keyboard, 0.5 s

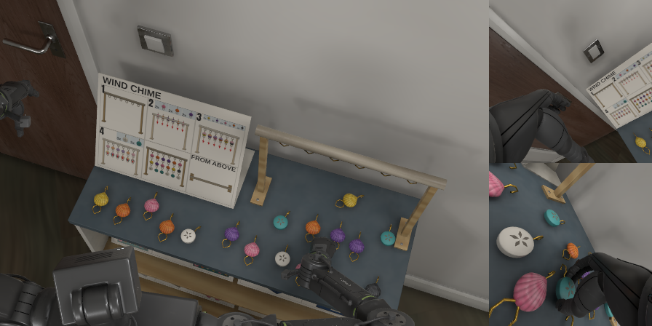R 207 1680 552, 26 97 -3, 9 0 100, 33, tips 13 16 105, 20 62 105, 6 62 106, -9 36 47, -18 35 43. L -467 1218 726, 0 100 0, -15 0 -99, 81, tips 13 10 103, 18 -89 104, 3 -90 105, -11 -90 102, -24 -88 86. Base. Camera 2455, 0 90 44, 100 0 0

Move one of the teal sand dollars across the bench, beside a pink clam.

R> z3 thumb -1 -14 2 index 1 9 1 middle 0 9 2
